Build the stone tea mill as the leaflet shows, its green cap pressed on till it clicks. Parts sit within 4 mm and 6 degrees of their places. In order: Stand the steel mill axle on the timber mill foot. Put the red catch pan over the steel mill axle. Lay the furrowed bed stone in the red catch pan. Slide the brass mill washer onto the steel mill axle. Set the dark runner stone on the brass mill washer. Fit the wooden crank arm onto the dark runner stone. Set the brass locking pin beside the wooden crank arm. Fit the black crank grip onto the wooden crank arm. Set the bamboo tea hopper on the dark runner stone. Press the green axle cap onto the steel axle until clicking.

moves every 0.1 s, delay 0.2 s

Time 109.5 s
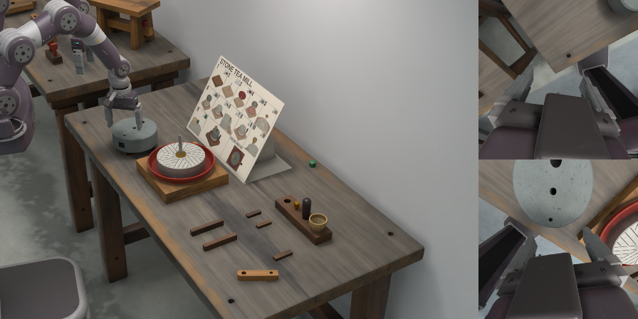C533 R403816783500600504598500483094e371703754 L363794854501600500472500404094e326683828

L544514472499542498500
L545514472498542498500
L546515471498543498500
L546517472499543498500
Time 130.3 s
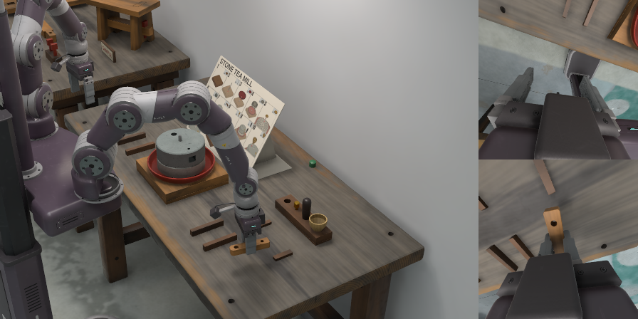C533 R506830648505600501536499407023e470711645 L370787788500600500562500421094e357679742

R474481558505458498500
R473483558505457498500
R474484559506457498500
R473487560506457500500
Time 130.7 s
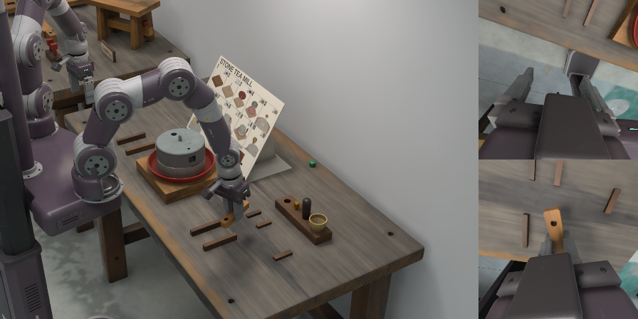C533 R495821673507599509584499446023e459702657 L370787788500600500562500421094e357679742

R472489561506456501500
R471492560506456501500
R472497556506460502500
R476505549505471502500
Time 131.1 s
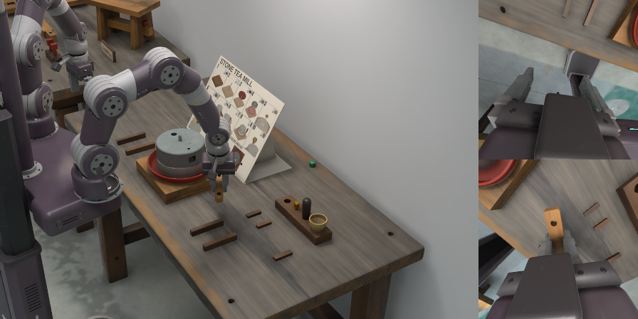C533 R483815699498598519600500509023e451701668 L370787788500600500562500421094e357679742

R481512539504483501500
R489515523
R496514508501498500500
R498508502
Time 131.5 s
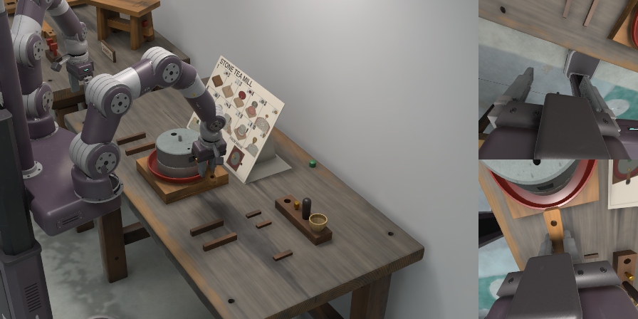C533 R473818720487597521586501551023e449707679 L370787788500600500562500421094e357679742

hold
hold
hold
hold
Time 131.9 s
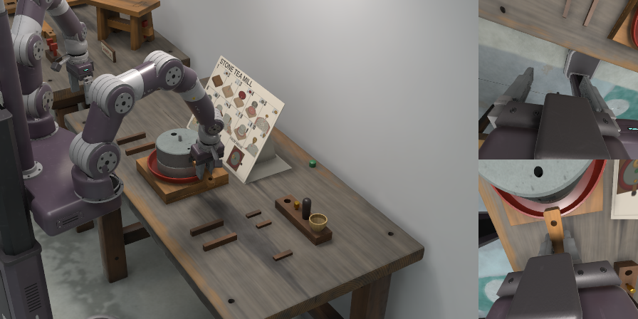C533 R471822722487597521585500553023e450710682 L370787788500600500562500421094e356679742

hold
R501499498
hold
hold
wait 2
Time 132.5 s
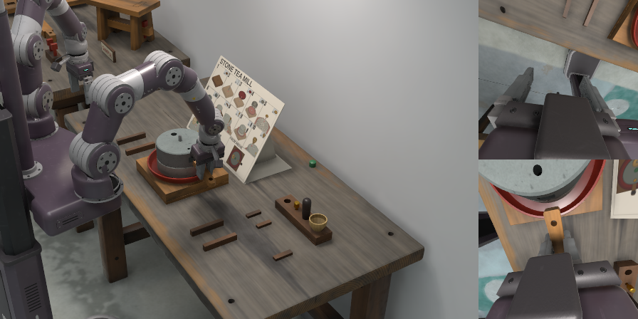C533 R472822722487597521585500553023e450710681 L370787788500600500562500421094e356679742

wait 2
R498499500
R496499501501500500500
R495499501501501500500
R495498502
R495498503
R496499503
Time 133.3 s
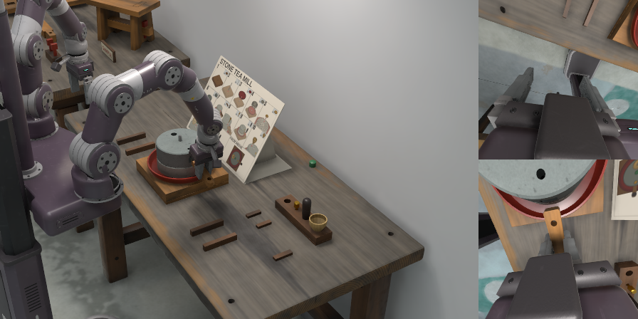C533 R470822723487597522585500552023e449710682 L370787788500600500562500421094e356679742

R497499504
R498499503
R498500501498500499500
R499500500496500498500
